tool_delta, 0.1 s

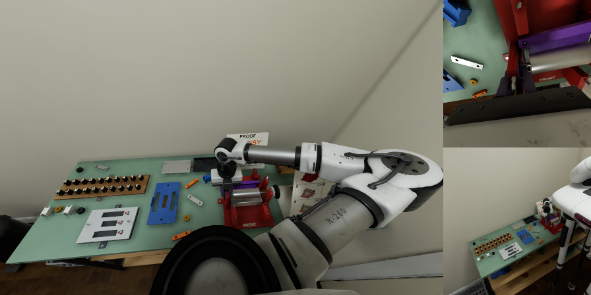R 19 571 279, 1 99 -16, 100 0 8, 21. Base. Camera 656, 0 73 68, 100 0 0

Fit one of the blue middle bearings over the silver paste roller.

R500500500500500500512 B500500500
